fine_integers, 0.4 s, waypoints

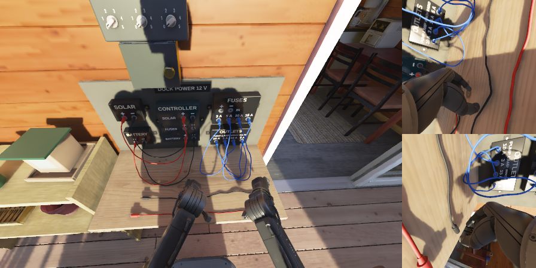R 388 -292 38, 9 -69 -72, 99 14 0, 13, tips 12 22 104, 13 58 105, 5 36 62, -9 34 55, -18 33 50. L 388 29 27, 7 41 -91, -88 45 14, 18, tips 12 -18 105, 12 -60 105, 6 -37 62, -8 -34 55, -18 -33 50. Base. Camera 132 -5 654, 70 -4 -71, -6 -100 0
38789,-29167,3842,16334,18736,-6615,1283,1243,2156,10418,1252,5765,10546,537,3633,6231,-858,3426,5505,-1823,3266,4998,38799,2949,2705,-14410,24354,4696,1815,1244,-1776,10457,1242,-6026,10499,561,-3674,6242,-830,-3359,5506,-1775,-3255,5005,0,0,0

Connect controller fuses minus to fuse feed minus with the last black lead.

38765,-29203,3830,16336,18740,-6608,1312,1260,2162,10418,1247,5778,10548,528,3664,6198,-862,3443,5468,-1802,3263,5010,39033,10540,5265,-15610,21830,5687,1070,1284,-2452,10358,1327,-5409,10400,560,-3654,6204,-839,-3359,5501,-1728,-3274,4962,-6,-2,0
